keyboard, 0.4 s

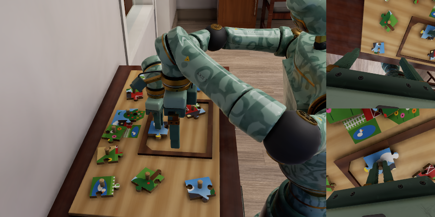R -46 691 908, 0 100 0, 28 0 96, 13. L 13 504 646, 0 100 0, 14 0 99, 110. Base. Camera 1655, -3 57 82, 100 5 0

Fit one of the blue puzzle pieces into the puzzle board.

R> a1 f7 x13
